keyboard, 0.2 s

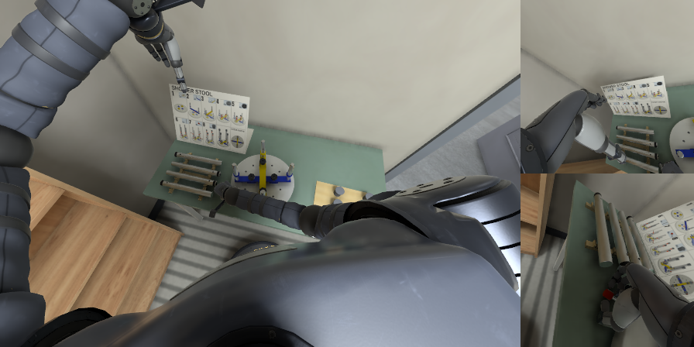R -178 824 303, 4 100 3, -72 0 70, 14, tips 17 26 106, 17 67 107, 6 44 72, -10 40 62, -22 39 56. L -211 281 447, 0 100 0, 34 0 -94, 96, tips 15 12 123, 21 -106 124, 4 -106 125, -13 -107 122, -28 -104 102. Base. Head -20 62. Camera 820, 0 88 47, 100 0 0

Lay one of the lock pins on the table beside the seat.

R> x1 index 0 -1 1 middle 0 0 1 ring 0 0 3 little 0 0 2
